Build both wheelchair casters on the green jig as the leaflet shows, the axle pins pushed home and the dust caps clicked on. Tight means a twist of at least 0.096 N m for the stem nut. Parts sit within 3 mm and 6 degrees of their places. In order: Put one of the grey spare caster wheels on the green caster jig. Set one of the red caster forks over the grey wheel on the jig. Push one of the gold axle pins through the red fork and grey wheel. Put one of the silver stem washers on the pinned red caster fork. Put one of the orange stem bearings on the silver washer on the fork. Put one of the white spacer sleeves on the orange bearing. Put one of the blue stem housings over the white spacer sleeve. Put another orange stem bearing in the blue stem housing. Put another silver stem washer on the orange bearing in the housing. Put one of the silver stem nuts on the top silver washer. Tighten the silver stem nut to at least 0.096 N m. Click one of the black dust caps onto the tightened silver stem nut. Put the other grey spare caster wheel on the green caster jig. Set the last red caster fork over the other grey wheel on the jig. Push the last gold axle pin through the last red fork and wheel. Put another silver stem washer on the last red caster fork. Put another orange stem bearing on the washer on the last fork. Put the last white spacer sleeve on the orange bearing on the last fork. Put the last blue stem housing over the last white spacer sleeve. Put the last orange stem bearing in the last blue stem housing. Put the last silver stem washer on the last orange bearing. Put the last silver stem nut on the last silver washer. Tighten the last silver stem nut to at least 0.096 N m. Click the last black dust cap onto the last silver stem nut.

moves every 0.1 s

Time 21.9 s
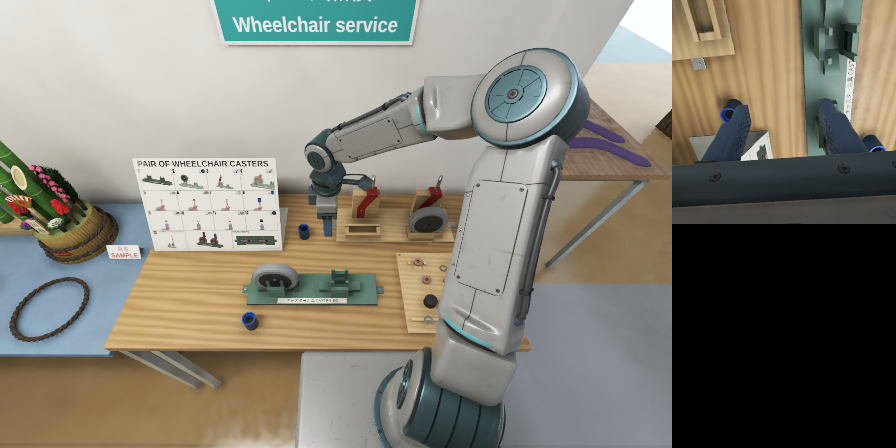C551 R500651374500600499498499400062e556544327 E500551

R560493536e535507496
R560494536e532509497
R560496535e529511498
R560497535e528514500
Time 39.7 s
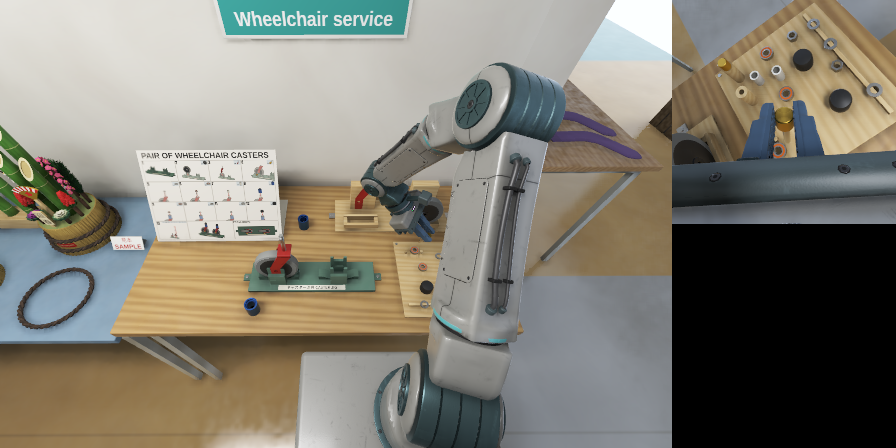C551 R563661367564574479450520415016e552548332 E500551

R432495472518515515500
R432497473518515515500
R432499473518515515500e484478475
R432501473518515516500
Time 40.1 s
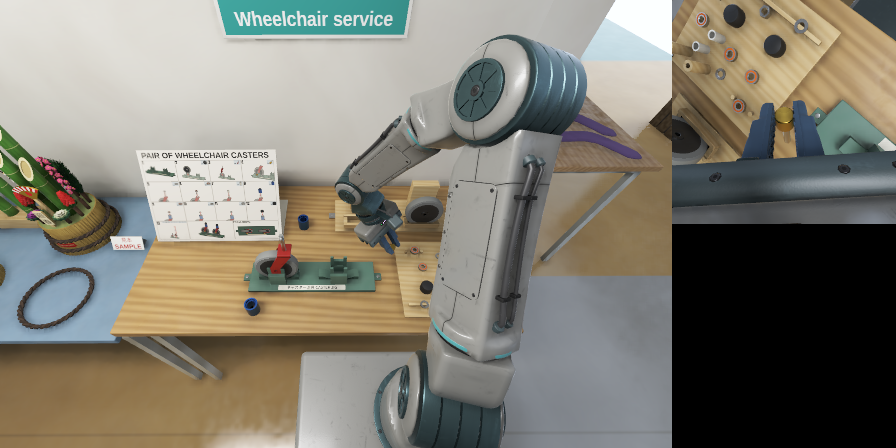C551 R536659356545589490430528434016e545538321 E500551

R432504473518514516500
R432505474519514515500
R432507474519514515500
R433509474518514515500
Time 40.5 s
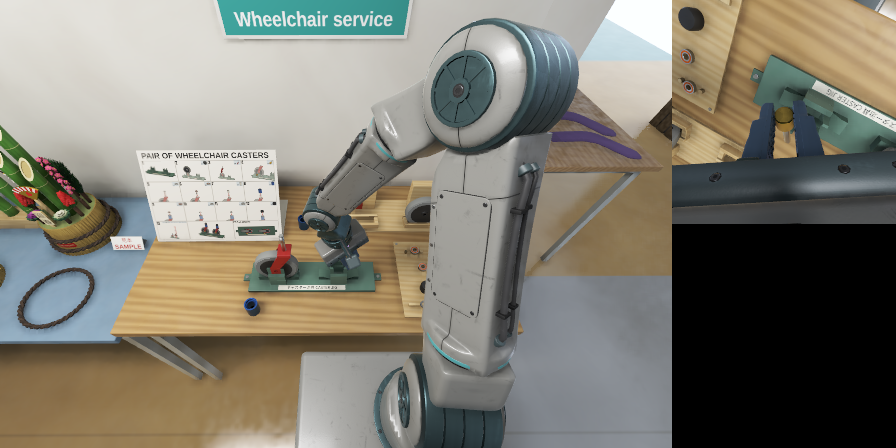C551 R509661346526596508414527457016e534532313 E500551

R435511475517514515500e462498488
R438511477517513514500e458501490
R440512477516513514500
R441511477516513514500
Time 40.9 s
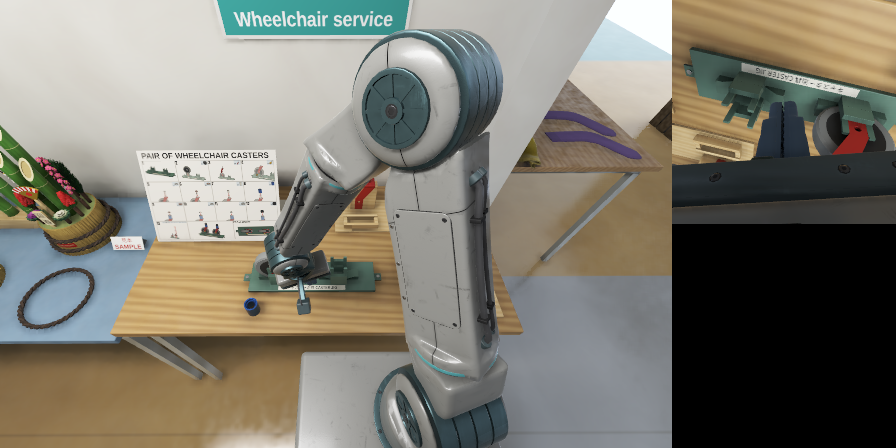C551 R484666337511595528404517479000e516532308 E500551

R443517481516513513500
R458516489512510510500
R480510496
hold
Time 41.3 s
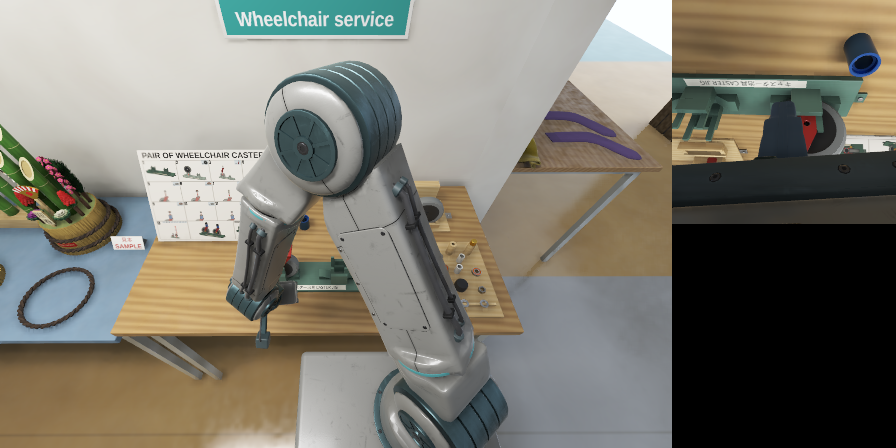C551 R467672332504590543400507493000e501538307 E500551

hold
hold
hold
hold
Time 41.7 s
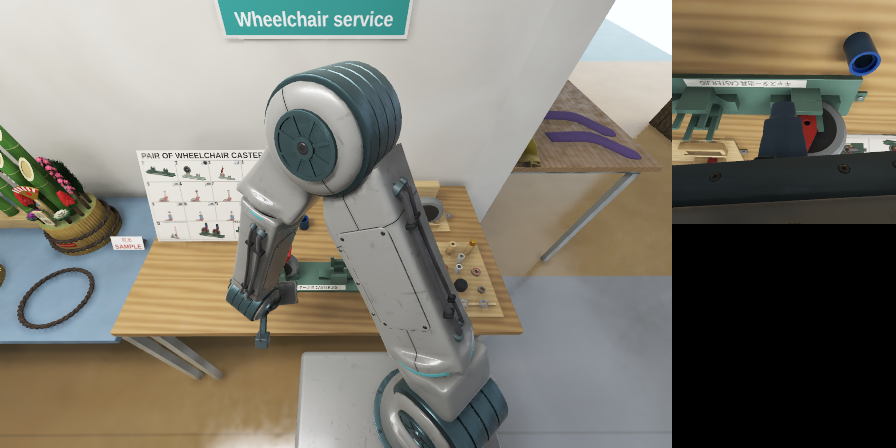C551 R467671332503590543400507493000e500537307 E500551

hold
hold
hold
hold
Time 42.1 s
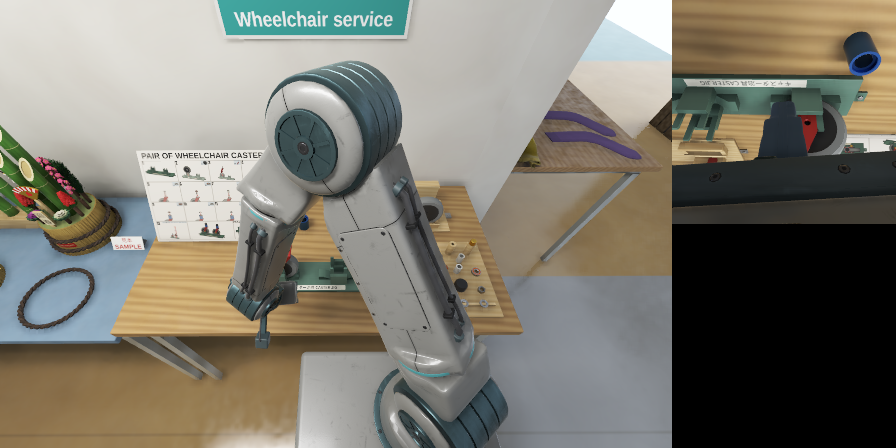C551 R467671332503590543400507493000e500537307 E500551

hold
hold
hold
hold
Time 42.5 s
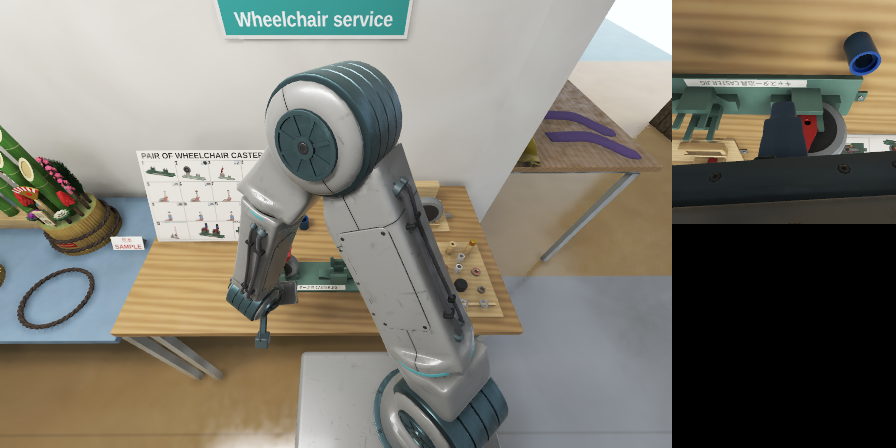C551 R467671332503590543400507493000e500537307 E500551

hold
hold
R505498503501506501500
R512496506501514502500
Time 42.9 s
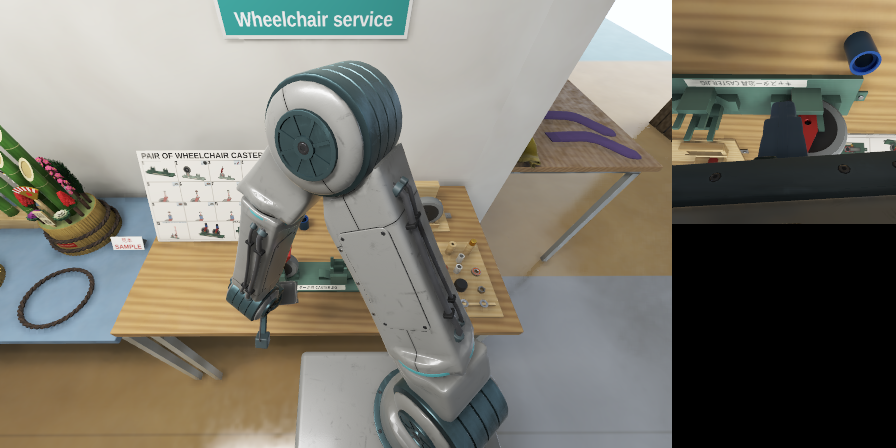C551 R468671332504590543400506496000e500537307 E500551

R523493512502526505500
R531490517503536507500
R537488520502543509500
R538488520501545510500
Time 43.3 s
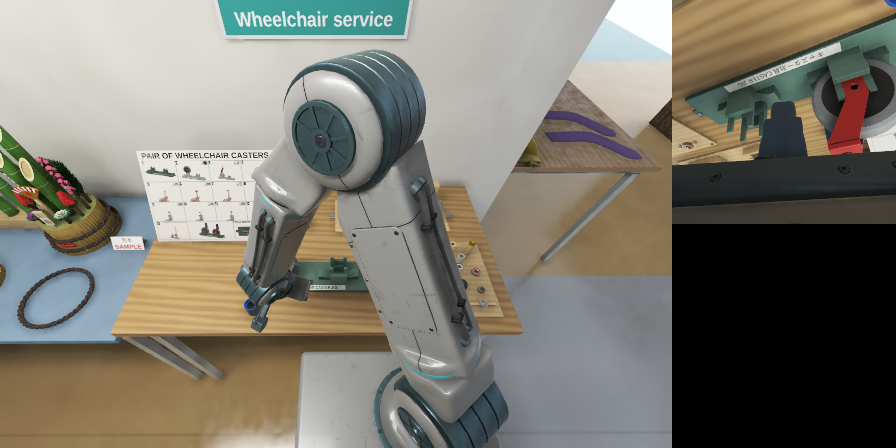C551 R479667338515590541409497540000e506535306 E500551

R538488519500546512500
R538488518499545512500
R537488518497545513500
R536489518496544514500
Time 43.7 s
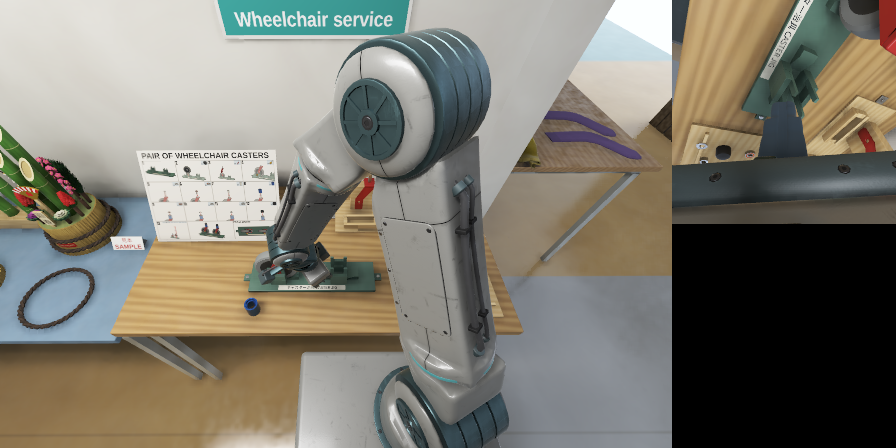C551 R494663345522594528452486587000e516531305 E500551

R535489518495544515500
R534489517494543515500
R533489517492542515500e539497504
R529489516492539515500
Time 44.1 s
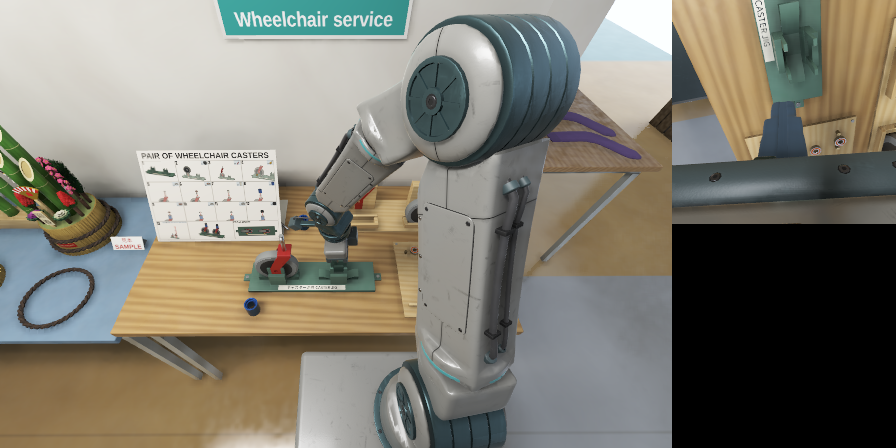C551 R508658352513599509513490599000e530528306 E500551

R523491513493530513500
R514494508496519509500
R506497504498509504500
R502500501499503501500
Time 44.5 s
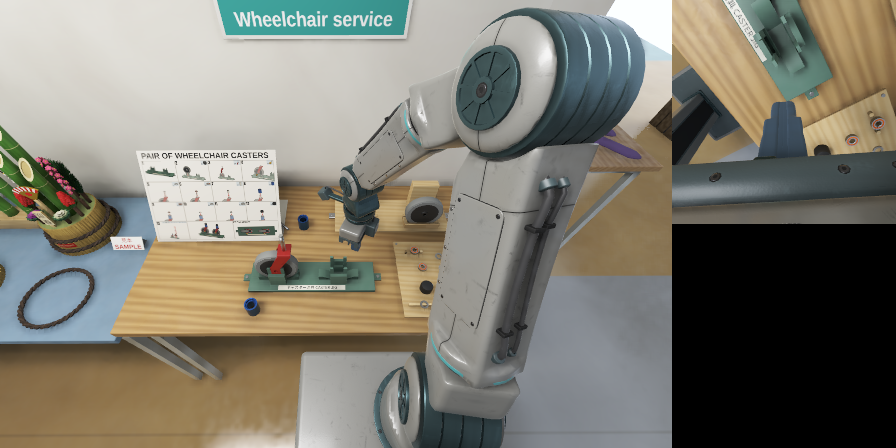C551 R515655356500600500544500590000e539528306 E500551

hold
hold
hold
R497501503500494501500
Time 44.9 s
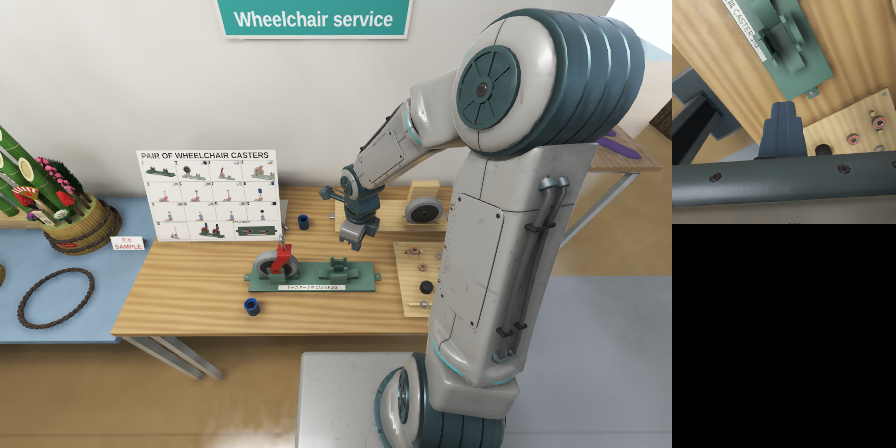C551 R515656356500600500544500590000e539528306 E500551

R493503507500485502500
R487507514501473503500
R483510520501463504500
R480511523502456504500e515518531
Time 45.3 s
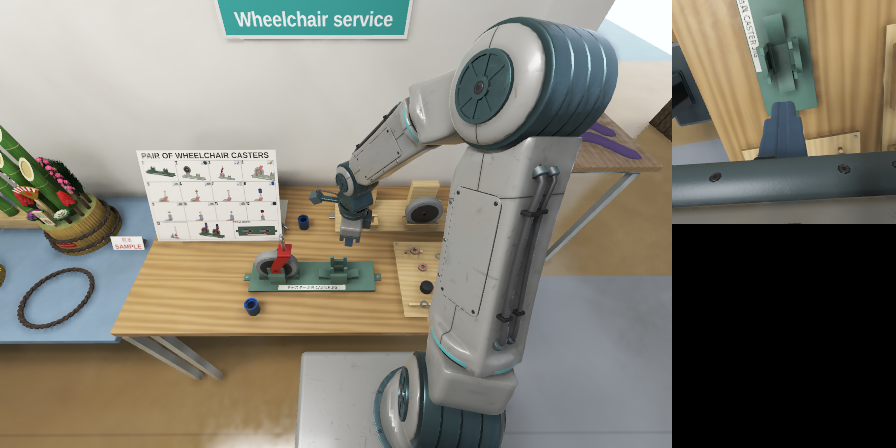C551 R509659362496600499504501600000e541532313 E500551

R479511524503453505500e518521532
R478511524504453505500e518523531
R478512524505453505530
R478512524505453505500
